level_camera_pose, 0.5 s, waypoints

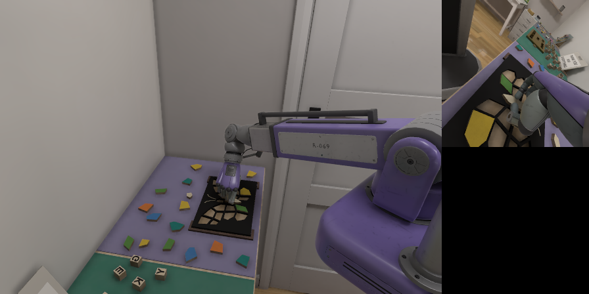R 54 632 789, -1 100 6, -20 5 -98, 0, tips 17 35 104, 19 59 105, 7 33 70, -7 29 64, -17 31 56. Base. Camera 650, 1 47 88, 100 -2 0
R514658447499600506480505402000t500500500i500500500m500500500r500500500l500500500 B500500500

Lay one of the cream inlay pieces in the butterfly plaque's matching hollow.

R514659447503600502480503402000t499504497i501493496m500500499r500500499l501500501
